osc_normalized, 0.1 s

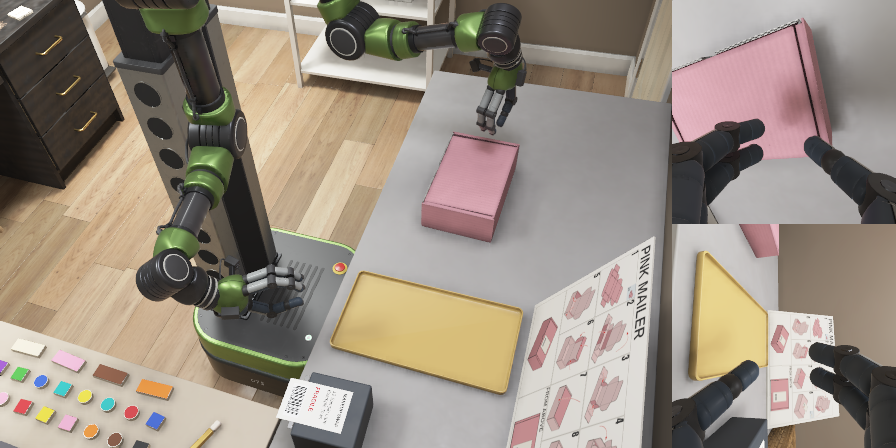R 326 -414 139, 88 45 -15, 13 7 99, 40, tips 0 -29 145, 12 28 146, -12 28 147. L 578 135 145, -6 -28 -96, 38 88 -28, 32, tips 0 25 145, 12 -24 146, -12 -24 146. Base. Camera 715 -1003 1096, -29 60 -75, 93 35 -9

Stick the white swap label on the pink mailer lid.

[-0.016, -0.142, -0.035, 0.016, -0.020, -0.034, 0.36, 0.000, 0.000, 0.000, 0.000, 0.000, 0.000, 0.000, 0.000, 0.000, 0.003, 0.002, 0.001, 0.010, 0.003, -0.014, 0.50, 0.000, 0.000, 0.000, 0.000, 0.000, 0.000, 0.000, 0.000, 0.000, 0.000, 0.000, 0.000]
